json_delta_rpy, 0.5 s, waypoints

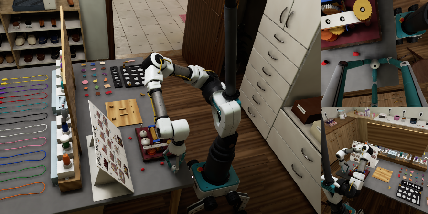R 392 167 15, 0 0 -100, -77 64 0, 27, tips 0 -18 199, 18 10 199, -18 11 199. Base. Camera 758 982 1228, -23 -71 -67, -96 26 6

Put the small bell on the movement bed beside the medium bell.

{"arm": {"position": {"x": 12.2, "y": -29.7, "z": 50.9}, "rotation": {"roll": 0.1, "pitch": 0.1, "yaw": 6.4}, "grip": 0.07, "thumb": {"thumb_x": 0.0, "thumb_y": 6.0, "thumb_z": -1.5}, "index": {"index_x": -8.2, "index_y": -4.5, "index_z": -2.5}, "middle": {"middle_x": 8.0, "middle_y": -5.6, "middle_z": -2.3}}, "base": {"forward": 0.1, "left": -0.2, "turn_left": 0.0}}
